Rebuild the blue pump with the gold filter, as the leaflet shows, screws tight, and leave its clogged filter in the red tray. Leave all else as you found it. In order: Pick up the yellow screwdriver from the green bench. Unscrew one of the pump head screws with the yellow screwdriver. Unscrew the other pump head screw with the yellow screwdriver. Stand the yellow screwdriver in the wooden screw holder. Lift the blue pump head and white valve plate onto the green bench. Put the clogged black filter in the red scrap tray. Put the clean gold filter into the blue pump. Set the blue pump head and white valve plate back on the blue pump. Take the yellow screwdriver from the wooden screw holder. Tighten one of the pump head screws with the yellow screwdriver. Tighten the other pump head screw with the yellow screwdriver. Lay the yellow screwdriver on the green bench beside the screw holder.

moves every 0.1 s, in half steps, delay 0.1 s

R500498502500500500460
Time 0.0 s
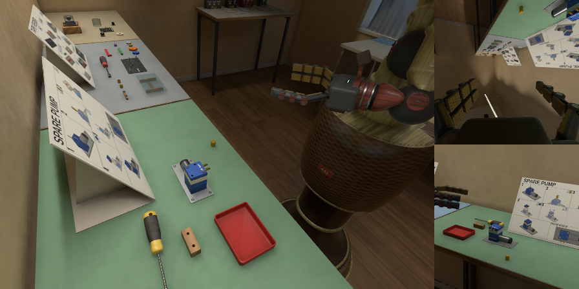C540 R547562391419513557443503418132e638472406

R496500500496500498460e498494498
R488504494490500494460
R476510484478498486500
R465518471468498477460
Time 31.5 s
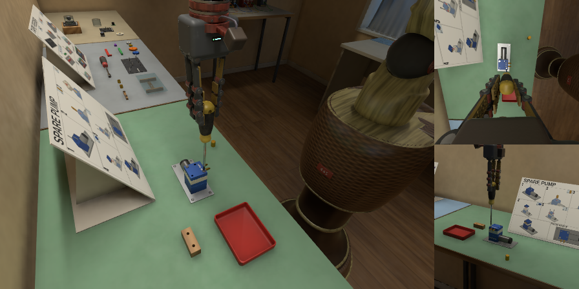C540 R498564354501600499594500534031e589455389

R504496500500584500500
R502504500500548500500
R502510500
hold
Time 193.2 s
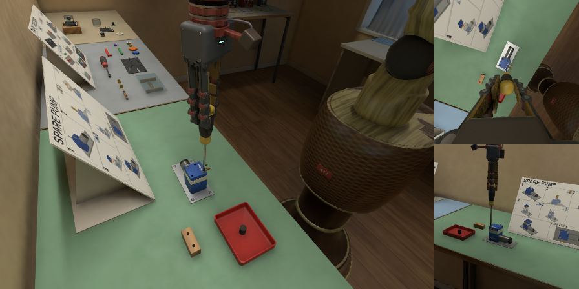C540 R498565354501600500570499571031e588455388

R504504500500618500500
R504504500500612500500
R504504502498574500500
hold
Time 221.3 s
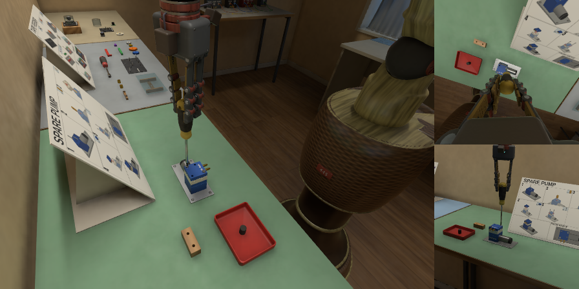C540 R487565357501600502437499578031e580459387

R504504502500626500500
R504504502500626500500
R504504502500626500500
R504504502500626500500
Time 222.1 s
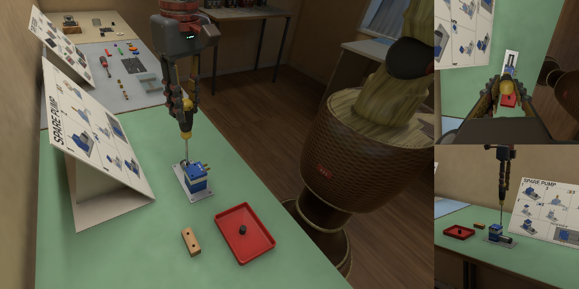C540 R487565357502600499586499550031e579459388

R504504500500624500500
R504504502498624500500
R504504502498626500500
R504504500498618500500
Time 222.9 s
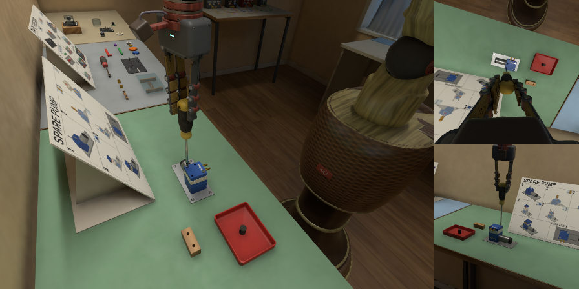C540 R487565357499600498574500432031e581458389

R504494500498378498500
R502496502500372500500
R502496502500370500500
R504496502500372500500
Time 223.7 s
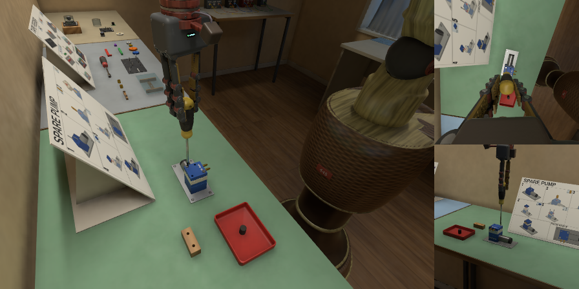C540 R487564357502600500556499583031e580458388

R502498500500370500500
R502496500500372500500
R502496502500372500500
R502496502500372500500
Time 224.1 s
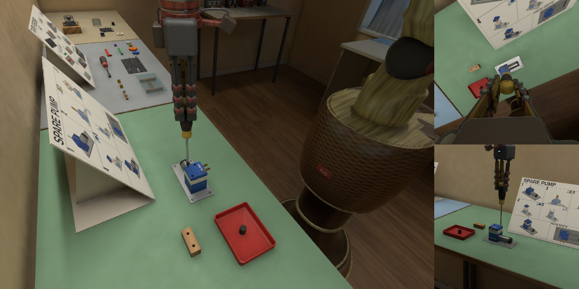C540 R487564357502600501470499595031e580458388

R502496502500370500500
R502496500500370500500
R502496500500370500500
R502496500500372500500
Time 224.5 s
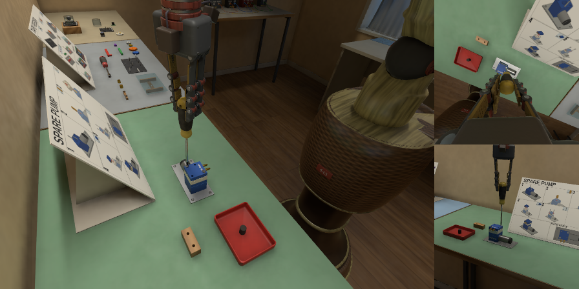C540 R487564358500600502406499535031e581458388

R502496500500372500500
R502496502500374500500
R502496502500392500500
R502496500500416500500
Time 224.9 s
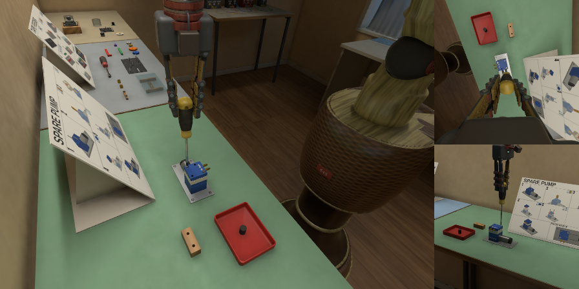C540 R487564358498600501413499451031e582457388

R502496500500450500500
hold
hold
hold
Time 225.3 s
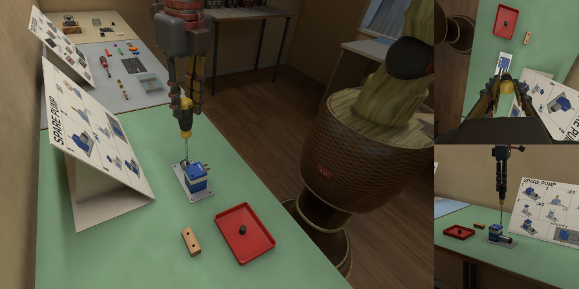C540 R487564357498600501432499427031e582457388

R502504502
R504510502
hold
hold
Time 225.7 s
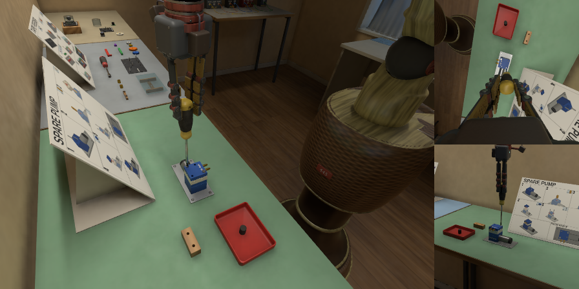C540 R487565358498600501431499427031e581458388

R502504500
hold
hold
R504504502500548502500
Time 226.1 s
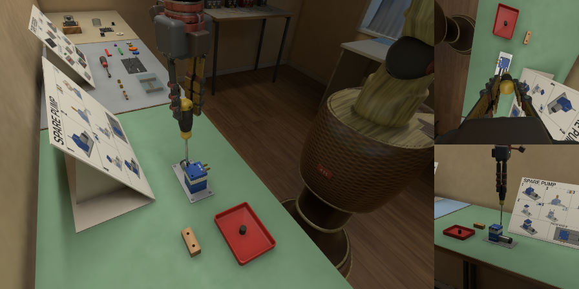C540 R487565357498600501431499427031e581458388

R504504502500596502500
R504504502500622502500
R502504502500624500500
R502504502500626500500
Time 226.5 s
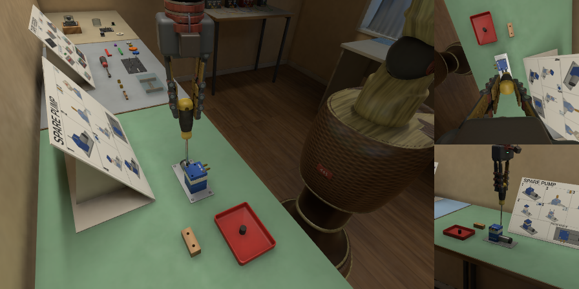C540 R487565357499600502400499491031e581458388

R502504502500626500500
R504504502500626502500
R504504502500626502500
R504504502500626500500
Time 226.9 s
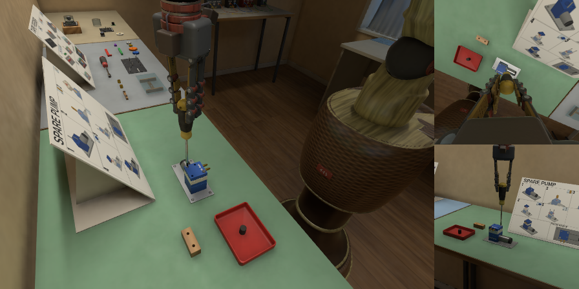C540 R487565357500600502429499570031e580459387

R504504502500626500500
R504504502500626500500
R506504502500626500500
R504504502500624500500
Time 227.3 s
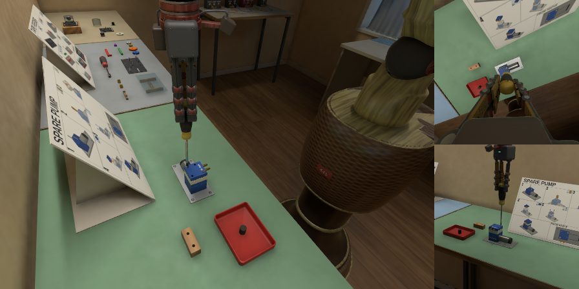C540 R487565357502600501507499600031e579459388

R504504502500624500500
R504504502500626498500
R504504502500626498500
R506504500500626500500
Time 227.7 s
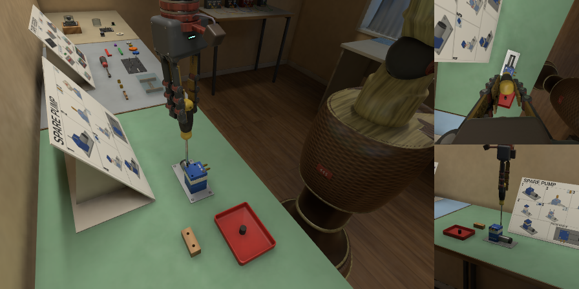C540 R487565357502600499580499560031e579459388

R506504500500626500500
R506506500500626500500
R504506500498626498500
R504506500498626498500
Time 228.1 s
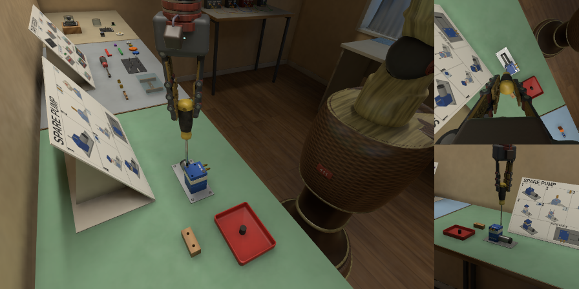C540 R487565357500600498597500478031e580458389

R504504500498618500500
R504498500500578500500
R504492500500526500500
R504490500498458498500
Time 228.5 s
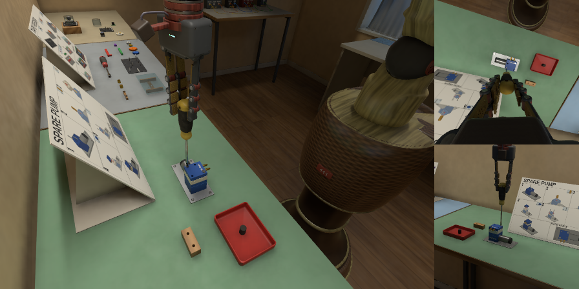C540 R487565357499600498572500430031e581458389

R504490500498404498500
R504494502498376498500
R504496502500372500500
R504496500500372500500
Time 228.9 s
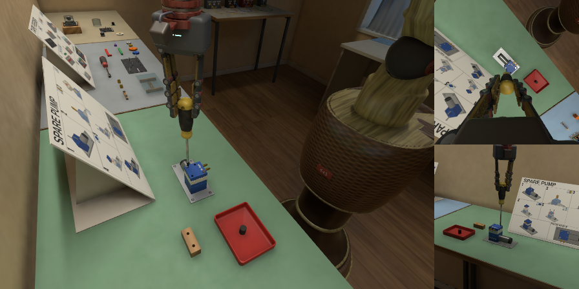C540 R487564357501600498600499498031e580458389

R504496500500372500500
R502496500500372500500
R502498502500372500500
R502496502500370500500
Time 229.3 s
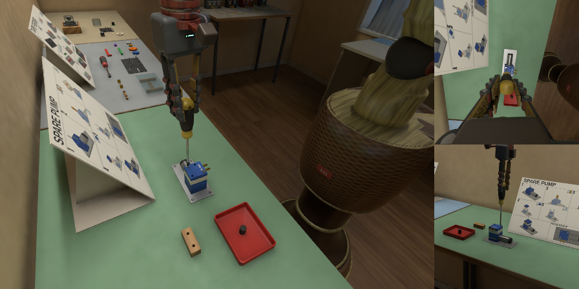C540 R487564357502600499564499576031e580459388

R502496502500370500500
R502496502500372500500
R502498502500372500500
R502498502500370500500
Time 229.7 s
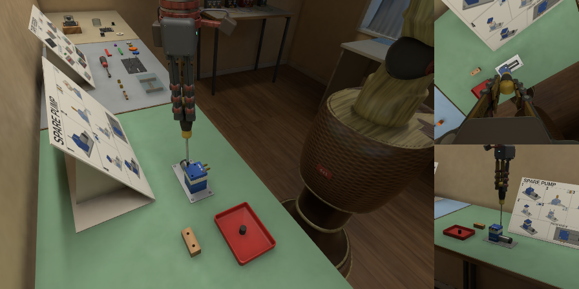C540 R487564358502600501481499598031e580459388

R502496502500370500500
R504496500502372500500
R504496500502372500500
R502496500500370500500
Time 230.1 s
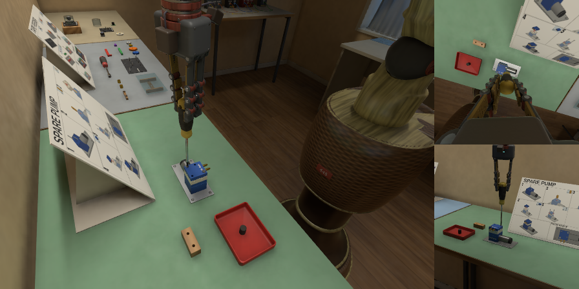C540 R487564358500600503411498546031e581458387

R500496502500370498500
R500496502500372500500
R502496500500374500500
R504496500500392500500
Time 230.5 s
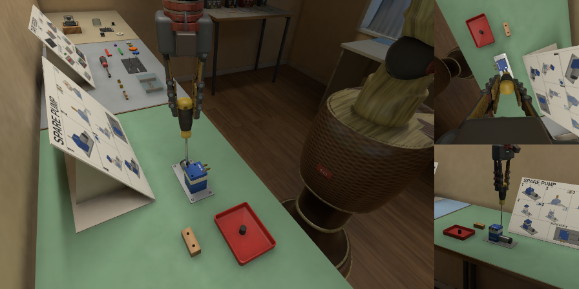C540 R487565358498600502408499460031e582457388

R502496500500416500500
R502496500500452500500
R502496500500480500500
hold
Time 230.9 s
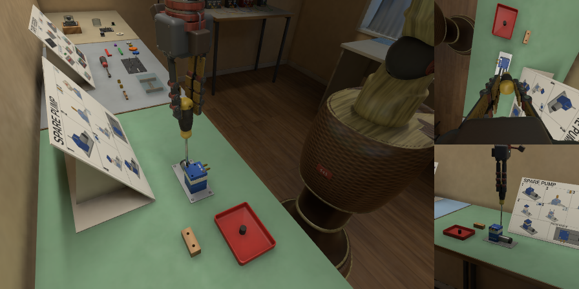C540 R487564357498600501431499427031e582457388

hold
R502504502
R502510502
hold
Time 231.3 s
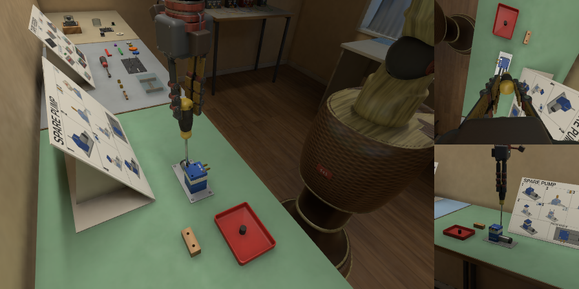C540 R487565357498600501431499427031e581458388

hold
R502504502500548500500
R502504502500596500500
R502504502500622500500
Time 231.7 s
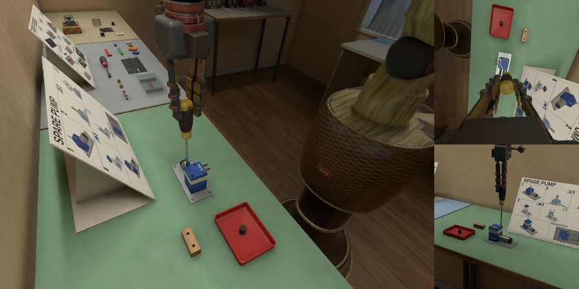C540 R487565357498600501413499451031e581458388

R504504502500624502500
R504504502500626502500
R504504502500626500500
R502504502500626500500
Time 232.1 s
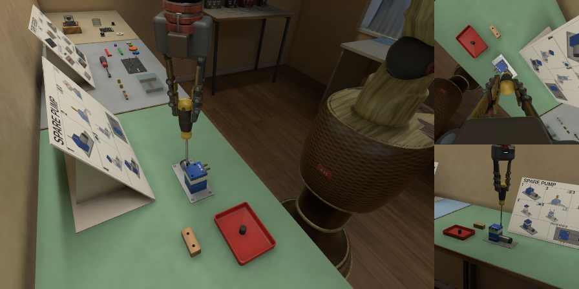C540 R487565357500600502406499534031e580458387

R504504502500626500500
R504504502500626500500
R504504502500626500500
R504504502500626500500
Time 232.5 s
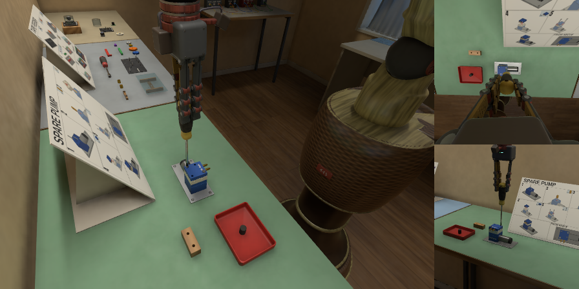C540 R487565357502600502465499594031e579459387

R504504502500626500500
R506504502500626500500
R506506502500626500500
R504506502500626500500
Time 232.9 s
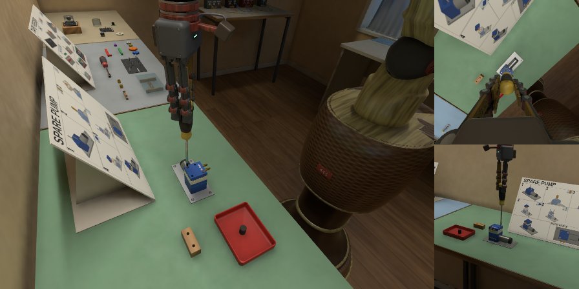C540 R487565357502600500548499587031e579459388

R504506500500626498500
R504506500500624498500
R504506500500624500500
R504506502498626500500
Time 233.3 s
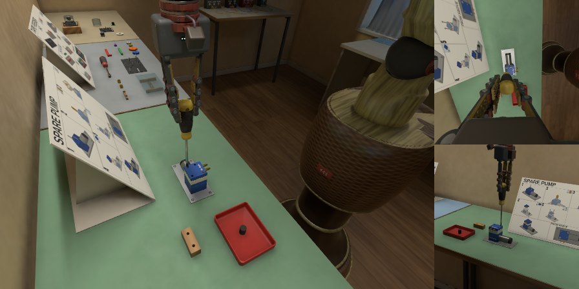C540 R487565357501600498598499521031e580459388

R504506502498626500500
R504506500498626500500
R504504500500618500500
R504498500500578500500
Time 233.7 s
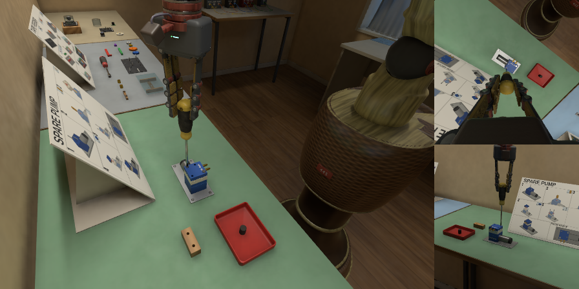C540 R487565357499600498580499440031e581458389

R504492500498526500500
R504490500498458500500
R504490500498406498500
R504494502500378498500
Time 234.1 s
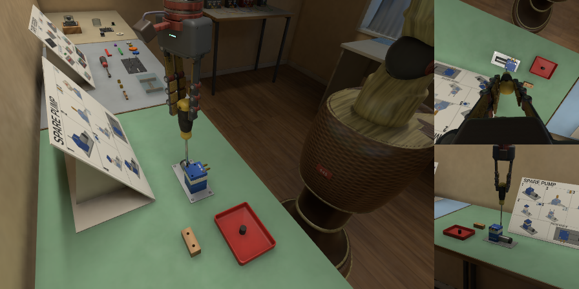C540 R487565357500600497589499455031e581458389

R502496502500372500500
R502496500500370500500
R504496500500370500500
R504496502500372500500
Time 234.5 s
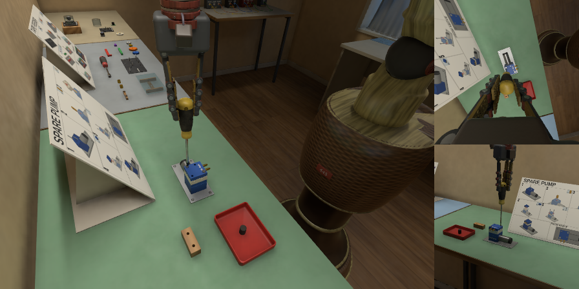C540 R487565357502600498591499541031e580458388

R504496502500372500500
R502496502500372498500
R502498502500370498500
R502498502500370500500
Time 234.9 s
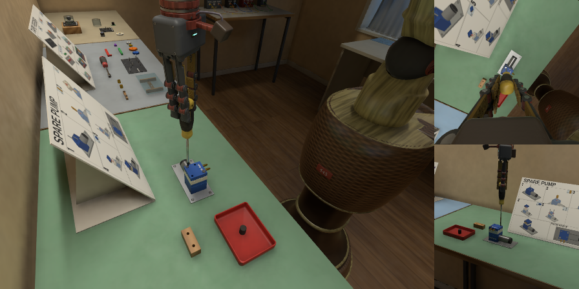C540 R487564358503600501525499597031e579459388

R502498500500370500500
R502496500500372500500
R502496502500372500500
R502496502500372500500
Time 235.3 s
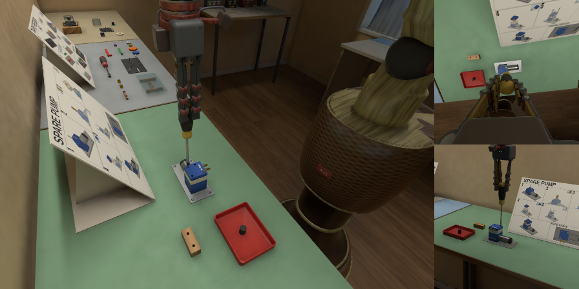C540 R487565357501600502440499580031e580459387

R502496502500370500500
R502496500500370500500
R502496500500370500500
R502496500500372500500
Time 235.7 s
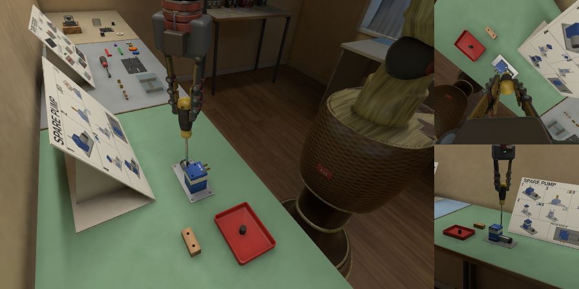C540 R487565358499600503400499503031e581458388

R502496500500374500500
R502496500500392500500
R502496500500416500500
R502496502500452500500
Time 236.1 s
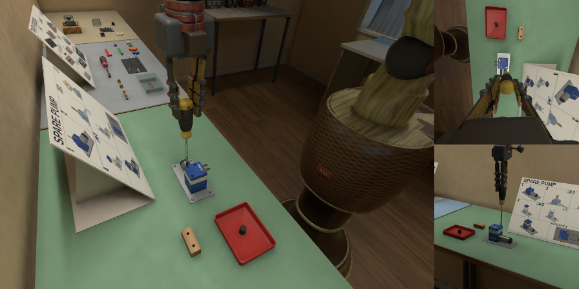C540 R487565357497600501425499434031e582457388

R502496502500480500500
hold
hold
hold
R504504500
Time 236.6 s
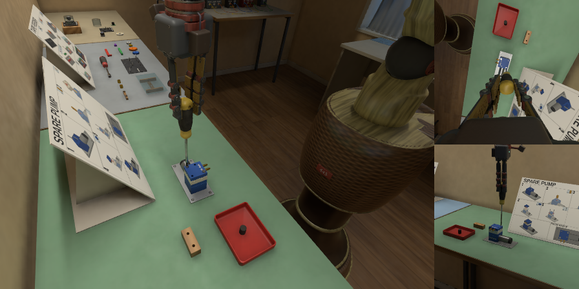C540 R487565357497600501431499427031e582457388

R504510500
hold
hold
R502504502500544500500
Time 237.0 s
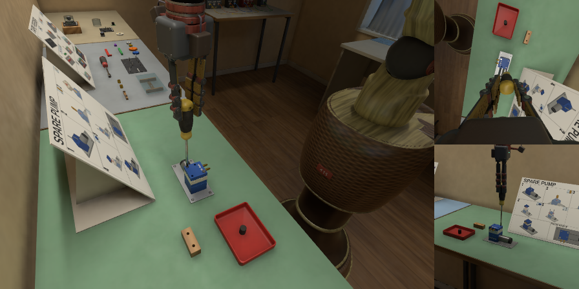C540 R487565357497600501431499427031e581458388

R502504502500590500500
R504504502500614500500
R504504502500616502500
R504504502500618500500
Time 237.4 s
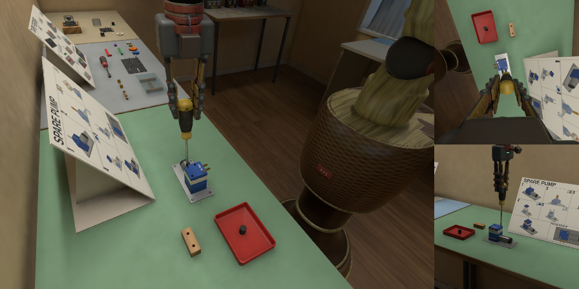C540 R487565357498600502401499487031e581458387

R504504502500618500500
R502504502500618500500
R504504502500618500500
R504504502500618500500
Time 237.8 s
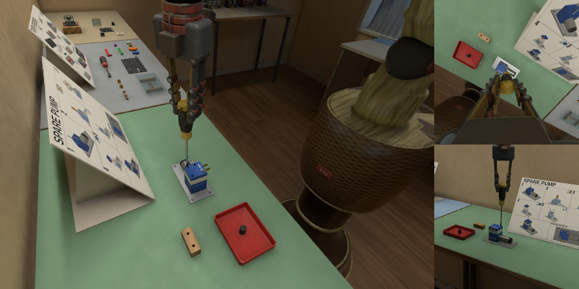C540 R487565357500600503422499563031e580459387

R504504502500618500500
R504504502500618500500
R504504502500618500500
R506504502500618498500
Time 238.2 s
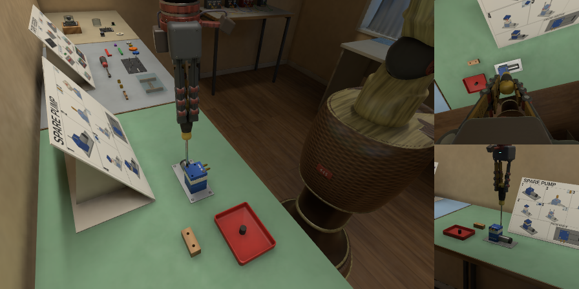C540 R487565357502600501492499600031e579459387

R506504502500618498500
R506504502500618498500
R506504502500618498500
R506504502500618498500
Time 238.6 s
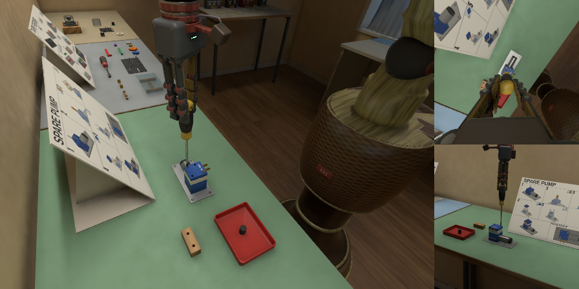C540 R487565357502600499566499575031e579459388

R506504500500618498500
R504504500500618498500
R504504500498612498500
R504504502498576498500
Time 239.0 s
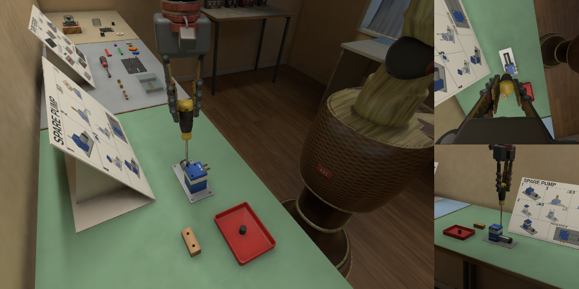C540 R487565357501600498600499507031e580458388

R506504500498536498500
R506504500
hold
hold
